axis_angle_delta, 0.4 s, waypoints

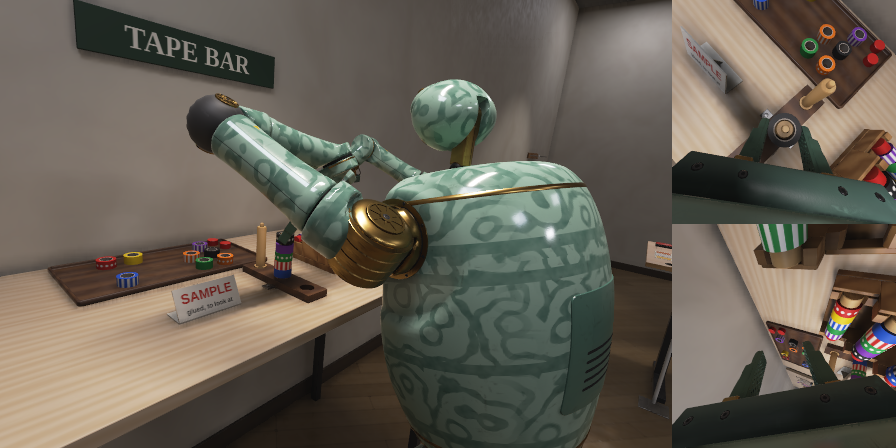R 699 -92 186, 29 66 -69, -83 -18 -53, 52. L 471 158 122, 36 35 -87, 70 -71 0, 41. Base. Camera -224 604 345, 74 -63 -22, -63 -77 8

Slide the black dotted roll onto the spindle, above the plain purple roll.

right position: 0.0 0.0 0.0
left position: 0.0 0.1 -0.4; rotation: -0.98 0.17 0.09 0.1; gripper: 5.6
base: 0.0 0.0 0.0
